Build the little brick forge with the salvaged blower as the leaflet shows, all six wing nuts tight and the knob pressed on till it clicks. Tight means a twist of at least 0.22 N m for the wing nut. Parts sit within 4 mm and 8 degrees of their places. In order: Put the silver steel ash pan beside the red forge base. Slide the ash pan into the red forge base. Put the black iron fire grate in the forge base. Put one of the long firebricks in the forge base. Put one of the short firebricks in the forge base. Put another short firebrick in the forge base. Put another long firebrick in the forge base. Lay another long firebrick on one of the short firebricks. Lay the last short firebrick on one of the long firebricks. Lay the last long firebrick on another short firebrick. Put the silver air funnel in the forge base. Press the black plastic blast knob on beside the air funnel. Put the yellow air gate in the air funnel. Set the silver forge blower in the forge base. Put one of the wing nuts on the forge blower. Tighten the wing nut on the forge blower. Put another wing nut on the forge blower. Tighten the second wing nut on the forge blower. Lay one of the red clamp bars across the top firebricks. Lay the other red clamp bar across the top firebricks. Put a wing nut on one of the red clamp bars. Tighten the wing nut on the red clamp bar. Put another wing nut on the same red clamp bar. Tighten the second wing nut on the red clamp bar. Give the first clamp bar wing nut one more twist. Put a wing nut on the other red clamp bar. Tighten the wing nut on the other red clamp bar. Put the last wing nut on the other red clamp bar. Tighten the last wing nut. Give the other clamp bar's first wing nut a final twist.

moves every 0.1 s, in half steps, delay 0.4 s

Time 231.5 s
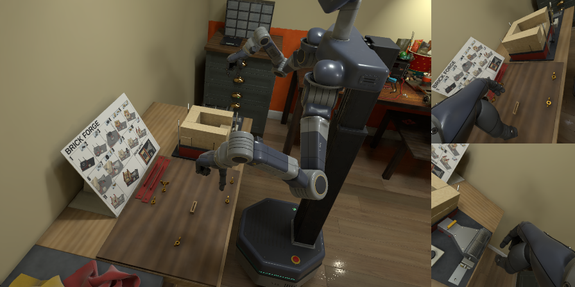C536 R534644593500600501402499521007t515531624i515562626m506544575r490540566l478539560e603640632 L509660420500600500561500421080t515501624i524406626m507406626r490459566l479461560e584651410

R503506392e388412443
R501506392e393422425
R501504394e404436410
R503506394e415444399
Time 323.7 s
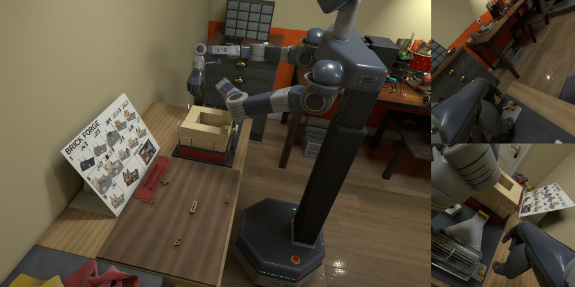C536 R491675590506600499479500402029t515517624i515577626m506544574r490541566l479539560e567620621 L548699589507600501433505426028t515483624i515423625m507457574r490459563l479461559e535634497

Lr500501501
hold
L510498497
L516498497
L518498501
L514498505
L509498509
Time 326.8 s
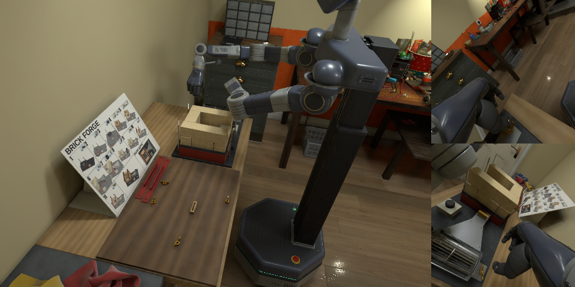C536 R492675590506600498479500402029t515517624i515577626m506544574r490541566l479539560e567620621 L558698592507600502433506426021t516476624i515423625m507457574r490460566l479461560e536634499

L485500489t499508501e496494496
L483500491t498508501
L484500495t497507501
L486500499
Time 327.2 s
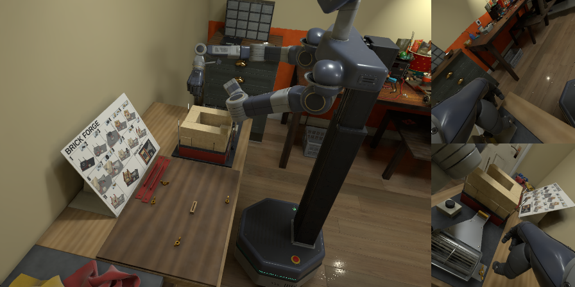C536 R492675590506600499479500402029t515517624i515577626m506544574r490541566l479539560e567620621 L557699589507600501433505426024t519479623i515423625m507457574r490460566l479461560e535635496

L488500505t496503500
L490498507t495501500
L491498509
L493498511t494499499
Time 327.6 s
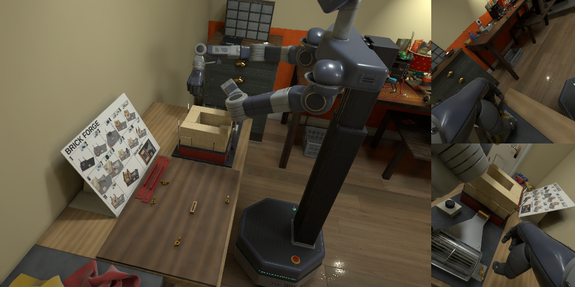C536 R491675590506600499479500402029t515517624i515577626m506544574r490541566l479539560e567620621 L554699588507600501433505426031t519486625i515423625m507457574r490460566l479461560e534634495

L495498512t494498499
L499498512t495497499
L503498512
L507498512t497496500
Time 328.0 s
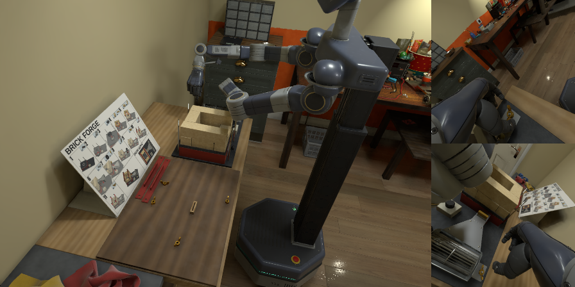C536 R492675590506600499479500402029t515517624i515577626m506544574r490541566l479539560e567620621 L551699590507600501433505426032t517487625i515423625m507457574r490460566l479461560e535634497

L509498511t497495500
L513498509t497494500
L515498507
Lt499493499
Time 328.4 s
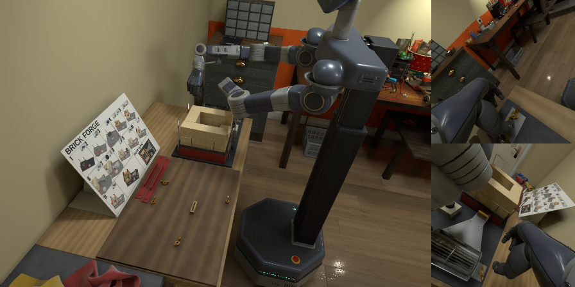C536 R491675590506600499479500402029t515517624i515577626m506544574r490541566l479539560e567620621 L551699593507600501434505425032t514487624i515423625m507457574r490460566l479461560e537634500

Lt501493499
Lt502493499
Lt503494500
Lt503495500
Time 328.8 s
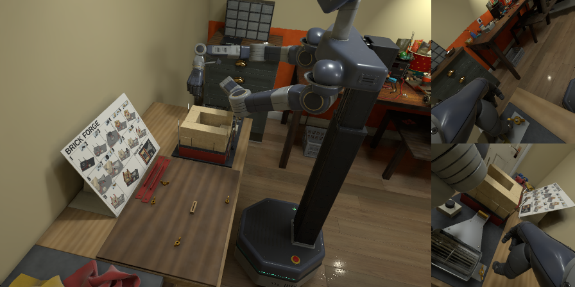C536 R491675590506600499479500402029t515517624i515577626m506544574r490541566l479539560e567620621 L553699595507600501433505426031t511486624i515423625m507457574r490460566l479461560e538633503

Lt504495500
Lt504496500
hold
hold
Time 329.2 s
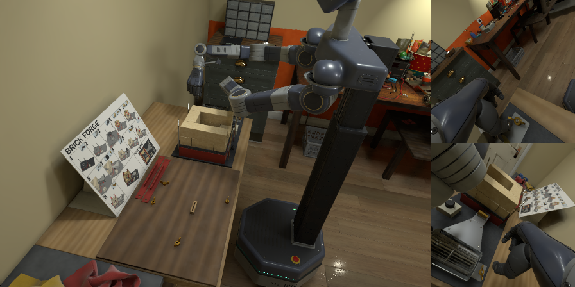C536 R491675590506600499479500402029t515517624i515577626m506544574r490541566l479539560e567620621 L553699596507600501433505426028t512483624i515423625m507457574r490460566l479461560e538633503

Lt503497500
Lt504498500
L508498497
L512498499
